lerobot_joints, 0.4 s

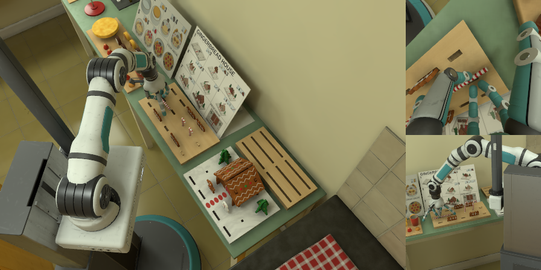R joints -88 70 68 -6 39 55, 96 663 44, 7 5 -100, 78 62 9, 18, tips 0 -17 146, 108 -35 133, 10 14 146, -10 14 146, -106 -35 134. Torso joints 865. Base. Camera 463 -302 1370, -9 50 -86, 99 9 -6
{"j1.pos": -88.3, "j2.pos": 69.7, "j3.pos": 67.8, "j4.pos": -6.0, "j5.pos": 39.4, "j6.pos": 54.6, "grip.pos": 11, "thumb_x.pos": 0.0, "thumb_y.pos": -16.9, "thumb_z.pos": 145.7, "index_x.pos": 107.9, "index_y.pos": -35.1, "index_z.pos": 133.2, "middle_x.pos": 10.4, "middle_y.pos": 13.7, "middle_z.pos": 146.3, "ring_x.pos": -10.3, "ring_y.pos": 13.7, "ring_z.pos": 146.1, "little_x.pos": -106.2, "little_y.pos": -34.7, "little_z.pos": 134.4, "t1.pos": 865.5, "forward.pos": 0.0, "left.pos": 0.0, "turn_left.pos": 0.0}

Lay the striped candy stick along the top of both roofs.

{"j1.pos": -88.3, "j2.pos": 68.0, "j3.pos": 68.8, "j4.pos": -5.9, "j5.pos": 40.0, "j6.pos": 54.4, "grip.pos": 13, "thumb_x.pos": 0.0, "thumb_y.pos": -18.0, "thumb_z.pos": 146.4, "index_x.pos": 111.9, "index_y.pos": -36.2, "index_z.pos": 129.5, "middle_x.pos": 10.4, "middle_y.pos": 14.7, "middle_z.pos": 146.3, "ring_x.pos": -10.8, "ring_y.pos": 15.2, "ring_z.pos": 146.8, "little_x.pos": -112.4, "little_y.pos": -36.4, "little_z.pos": 129.2, "t1.pos": 865.5, "forward.pos": -0.2, "left.pos": 0.2, "turn_left.pos": 0.0}
